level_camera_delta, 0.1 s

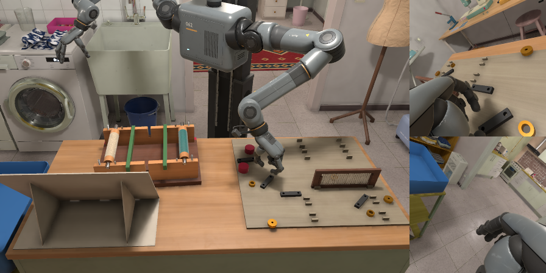R -590 615 1426, 0 100 0, -89 0 -46, 96, tips 17 -13 122, 29 106 123, 6 107 125, -18 107 121. L 229 779 862, -1 100 0, -82 0 58, 16, tips 17 -24 107, 26 -69 109, 6 -44 75, -13 -40 67. Base. Camera 839, 1 60 80, 100 -1 0

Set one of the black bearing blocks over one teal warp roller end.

L516521506500488499499t500500500i500500500m500500499r500500499
